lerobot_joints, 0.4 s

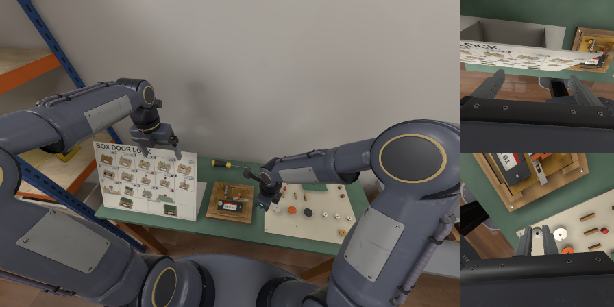R joints -26 34 -2 118 -28 39 -21, 366 -75 955, 0 -1 -100, 93 -36 0, 17. L joints 1 6 0 96 -21 78 4, 404 299 1152, 0 0 -100, 0 -100 0, 110. Torso joints 577. Base. Camera 51 12 1589, 66 10 -74, 14 -99 0
{"right_j1.pos": -25.7, "right_j2.pos": 34.0, "right_j3.pos": -1.8, "right_j4.pos": 118.5, "right_j5.pos": -28.4, "right_j6.pos": 39.5, "right_j7.pos": -21.0, "right_grip.pos": 15, "left_j1.pos": 1.1, "left_j2.pos": 6.5, "left_j3.pos": 0.0, "left_j4.pos": 96.4, "left_j5.pos": -20.6, "left_j6.pos": 77.6, "left_j7.pos": 3.5, "left_grip.pos": 100, "t1.pos": 576.9, "forward.pos": 0.0, "left.pos": 0.0, "turn_left.pos": 0.0}

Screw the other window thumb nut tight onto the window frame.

{"right_j1.pos": -30.2, "right_j2.pos": 44.5, "right_j3.pos": 4.9, "right_j4.pos": 109.2, "right_j5.pos": -30.4, "right_j6.pos": 42.4, "right_j7.pos": -28.6, "right_grip.pos": 8, "left_j1.pos": 1.1, "left_j2.pos": 6.5, "left_j3.pos": 0.0, "left_j4.pos": 96.4, "left_j5.pos": -20.5, "left_j6.pos": 77.6, "left_j7.pos": 3.5, "left_grip.pos": 100, "t1.pos": 576.9, "forward.pos": 0.0, "left.pos": 0.0, "turn_left.pos": 0.0}
